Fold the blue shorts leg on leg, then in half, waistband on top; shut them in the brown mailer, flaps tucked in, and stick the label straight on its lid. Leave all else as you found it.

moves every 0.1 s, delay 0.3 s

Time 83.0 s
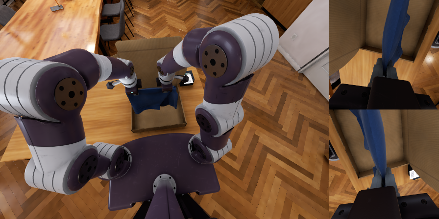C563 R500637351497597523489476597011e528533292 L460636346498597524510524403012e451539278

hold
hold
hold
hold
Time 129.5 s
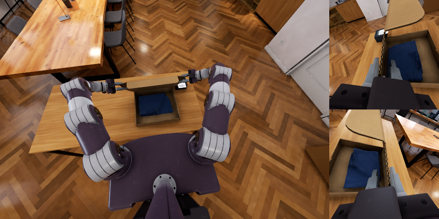C563 R528676401411544510487453587027e565605344 L429675388582544536513547413025e407602323

R500498498500500500496 L500499499500500500496
L500499499
R500499499500500500496 L500499498500500500497
hold
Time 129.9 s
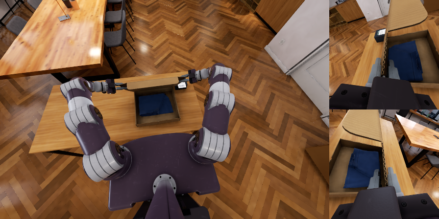C563 R528676401411544510487453587015e565605344 L429675388582544536513547413013e407602323

R500499498500500500497 L501499498500500500497
hold
R500499498501500500497 L501499499501500500497
hold
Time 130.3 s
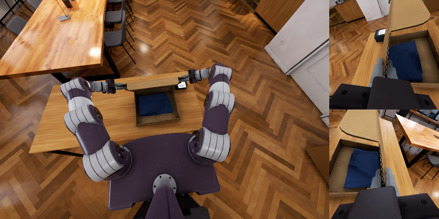C563 R528676401411544510487453587008e565605344 L429675388582545536513547413007e407602323

R500498499501500500500 L500498499
hold
hold
R500499499
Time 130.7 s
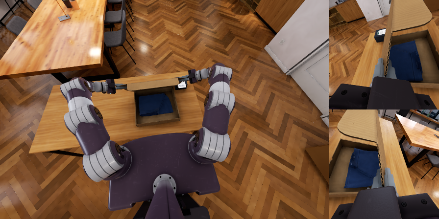C563 R528676401411544510487454588007e565605344 L429675388582544536513547413007e407602323

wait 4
R500499498501504502500 L501499498501497498500
R500500498501507504500 L501499498501493496500
R500500496501511506500 L501500496501490495500
R500500495500513507500 L501500496502487493500
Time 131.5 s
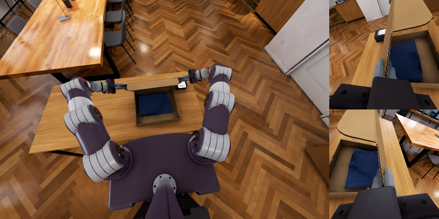C563 R528676401411544510488454588007e565604344 L429675388582544537514547413007e407601323

R500501495500515508500 L502500496502485492500
R500501496500516509500 L502500496501484491500
R499501496499517509500 L503500496501483491500
R499501495499516509500 L503500496501483491500
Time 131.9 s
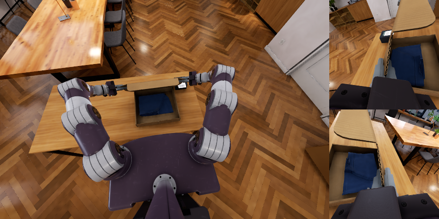C563 R528676400410536525507455589007e566601342 L429675387578537551532546417007e406599321

R498501495499517509500 L503500496501483491500
R498501495499517509500 L504500497501483491500
R497501496499516509500 L504500498501483491500
R497501496499516509500 L504500498502483491500
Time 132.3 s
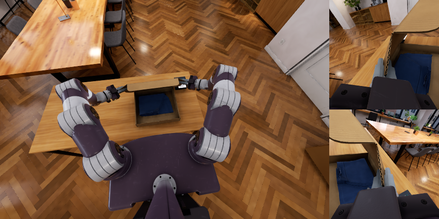C563 R528677399415525546534458585007e567600340 L430676386568526569556542429007e407599320

R496501496499516509500 L505500498501483491500
R496501496499516509500 L505500498501483491500
R495501496499515508500 L505500498501484491500
R496501497499514507500 L505500499501487493500
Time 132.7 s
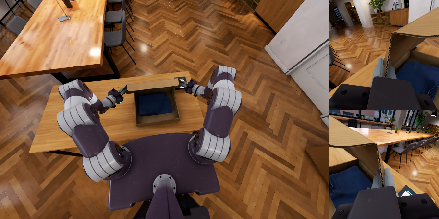C563 R528677398425517564556465575007e565601340 L430676385553517583575536444007e409600320

R497501498499508504500 L504499500501492496500
hold
R498500499500500500500
hold
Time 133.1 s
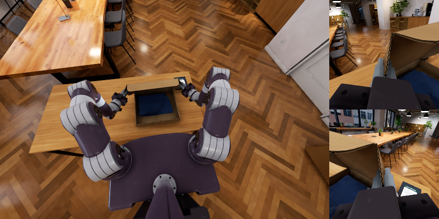C563 R527677397441510580577475559007e559603340 L431677385533510594590526466007e416603322

hold
R498501498500504502500 L502499499500496498500
R498501498500508505500 L502499499501491496500
R498501498499513507500 L503499499501487494500
R497500498499515508500 L503499500501485492500
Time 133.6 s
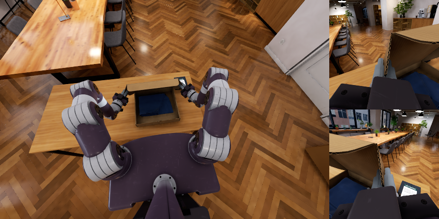C563 R527677397442510581578476558007e558603341 L431677385532510594591525467007e416603323

R497501498499516509500 L503499500501484491500
R497500498499516509500 L503499500501483492500
R496500499498517509500 L503499500501483492500
R496500499499517509500 L504499500501483492500
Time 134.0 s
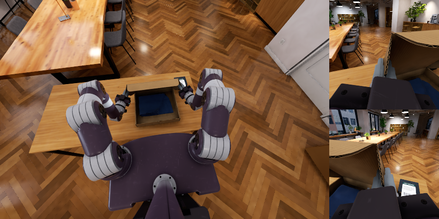C563 R526678397456506590588483544007e552605341 L432677384516506598597517483007e423605325

R496500498499516509500 L503499500501483492500
R496500499499516509500 L503499500501483492500
R497500499499517509500 L503498501501483492500
R497500499499517509500 L503498501502483492500
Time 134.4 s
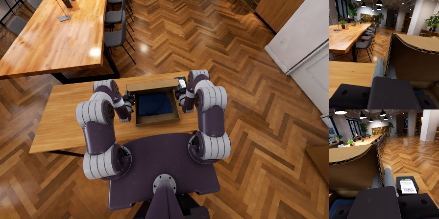C563 R525678396481504598598498519007e533607341 L433677384490504599599503510007e441607329

R497500499499516509500 L502498501502484492500
R497500499499515509500 L502498500501484493500
R497500499499514508500 L501498500501485494500
R498500499499513507500 L501498500501487495500
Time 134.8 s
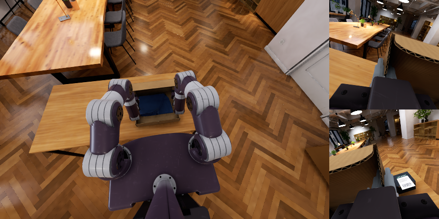C563 R524678396505505600599510495007e519606338 L435677385467505594594489534007e456606329

R498500499499510505500 L501498499501491496500
R499500499500506504500 L500498499501494498500
L500498499500496499500
L500498499500498500500
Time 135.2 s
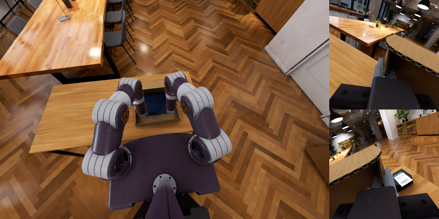C563 R523678396523507597595520476007e510604335 L436677385450508586584480551007e464604328

R500500499500501501500
hold
hold
R501500499500496499500 L499499499500503503500
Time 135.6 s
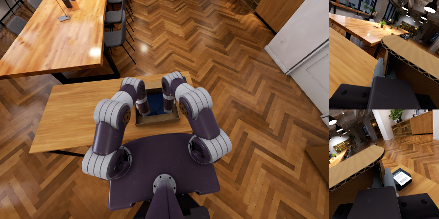C563 R522678396526508596594521473007e509604334 L436677385447508584581478554007e465604328

R502500499501492496500 L498499498499508505500
R503500499501488494500 L497499498499512508500
R504500500501485493500 L497499498498514509500
R504500500501484492500 L497499498498515509500
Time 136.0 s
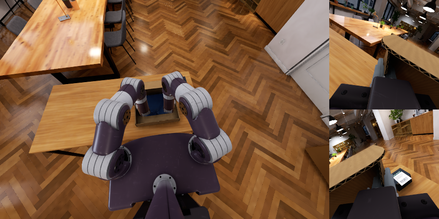C563 R523678396522507597595519477007e512604335 L436677385451507587584480550007e463605328

R504500500502484492500 L497500498498515509500
R503501500502484492500 L497500498498515509500
R503500501502485492500 L497500498498516509500
R503500501501485492500 L497499499498516509500
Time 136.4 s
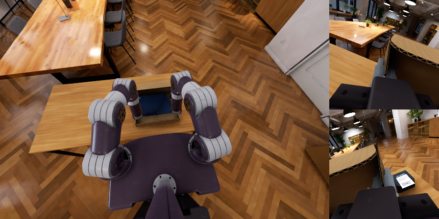C563 R524678396500504600600508499007e525606339 L435677385471504596595491530007e450606329

R503500502501484492500 L497499499498515508500
R503500501502484492500 L498499499499515508500
R503500501502484492500 L498499499499516509500
R503500502502484492500 L498498500499516509500
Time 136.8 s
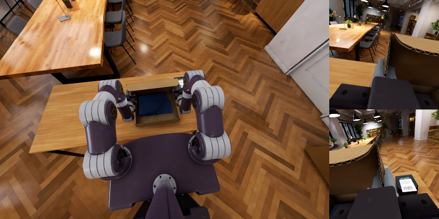C563 R525678396477504597597495523007e540606341 L433677385494504600600505505007e435606328

R503500502502484492500 L498498500499515508500
R502500502502484492500 L498498500499515508500
R502500501502486493500 L498498500499514508500
R501499501501488494500 L499498500499511506500
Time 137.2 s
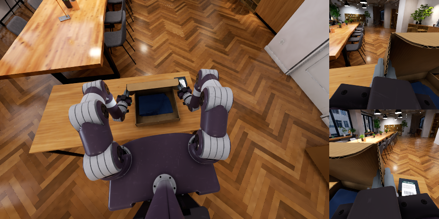C563 R526678397455506589587483546007e554604341 L432677385518506598597517481007e421605324

R501500501501491495500 L499499500499508504500
R500500500501495497500 L500499499500504503500
L501499499
hold
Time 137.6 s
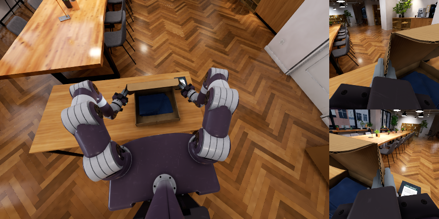C563 R527677397439511578575474562007e560603340 L431677385536511593589526463007e414602322

hold
R498501498501499500503 L503499499500500500503
R497501497501498499511 L504500498500501501511
R496501497 L505501498500502501500
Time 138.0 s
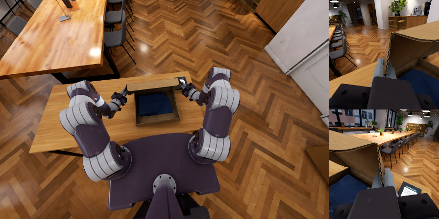C563 R527677397437511577573473563007e561602340 L431677385538512592588528461007e414602322

R497500496500497498509 L504501497500503501509
R497501495500496498500 L504501496500504502500
R497500495501494497509 L504501496500505503509
R497501495501492496500 L504501496499507504500
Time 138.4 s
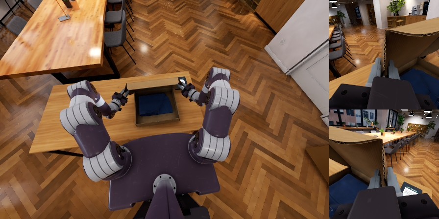C563 R526678396435512575570471565027e560603340 L432677384540512591586529458027e414602321

R498501495501491496507 L503501496499509504507
R498501495501490495500 L503501495499510505500
R499501494501489494506 L502501495499511506506
R500501494501489493500 L502501494499511507500
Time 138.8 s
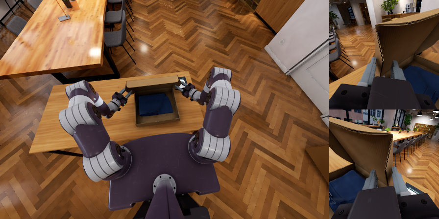C563 R525679395429515569562467571044e562603340 L434678383548515586580533450043e412602321

R501502494501489493506 L501502494499512507506
R501502494501488493500 L501502494499512507500
R502502494502488492504 L500502493499512507505
R503502495502488492500 L499502493499512508500
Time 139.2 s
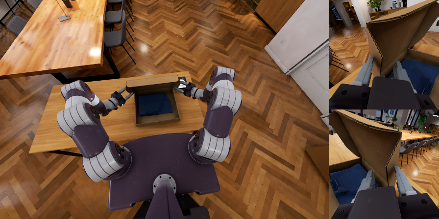C563 R525680393421521557547461580056e565601340 L434679381559522577567539437056e409600320

R504502494502487491504 L499502493499513509503
R504502494502487491500 L498502493499514510500
R504502494503486490500 L497502494500514510500
R504502495503486489500 L497502494500514510500
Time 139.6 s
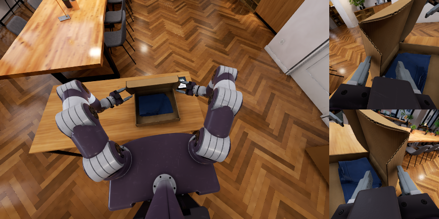C563 R526681390414530542527455585065e567600340 L434680379569530566550545426064e407599319

R505502496503486489500 L497502494499514511500
R505502497503486489500 L496502494499514512500
R505501497503486489500 L496502495500514512500
R505501497504487489500 L496501496500514511500
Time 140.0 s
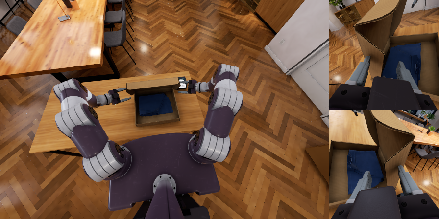C563 R528683389413542526501449586065e567598340 L432682376576542550526551418064e406597319

R505500498504487490500 L496501496500513511500
R504500498504487490500 L497501497500512511503
R503500499504487489500 L497500498501513511500
R503500499504487489500 L497499498501513511500
